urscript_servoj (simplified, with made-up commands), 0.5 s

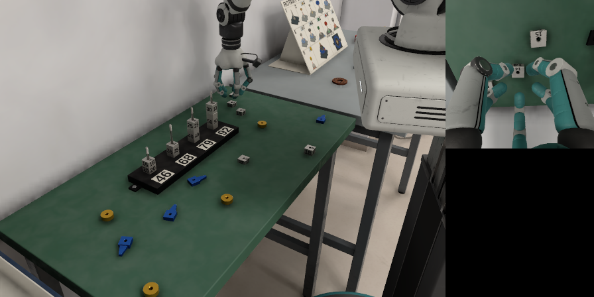R joints 44 64 77 -1 39 -55, 496 -446 56, 0 1 -100, 98 21 0, 41, tips 0 -28 146, 27 -9 146, 16 23 147, -17 23 146, -28 -9 146. Torso joints 870. Base. Camera 240 763 599, 20 -83 -53, -97 -22 -2
servoj([0.7748, 1.1131, 1.3456, -0.0168, 0.6847, -0.9682])
rq_move(189)
set_thumb([0.000, -0.028, 0.146])
set_index([0.027, -0.009, 0.146])
set_middle([0.016, 0.023, 0.147])
set_ring([-0.017, 0.023, 0.146])
set_little([-0.028, -0.009, 0.146])
set_torso([0.870])
set_base([0.000, 0.000, 0.0000])

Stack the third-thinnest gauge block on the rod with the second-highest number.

servoj([0.7782, 1.1448, 1.3250, -0.0230, 0.6671, -0.9669])
set_thumb([0.000, -0.029, 0.146])
set_middle([0.016, 0.023, 0.146])
set_ring([-0.017, 0.024, 0.147])
set_base([0.000, 0.000, -0.0001])
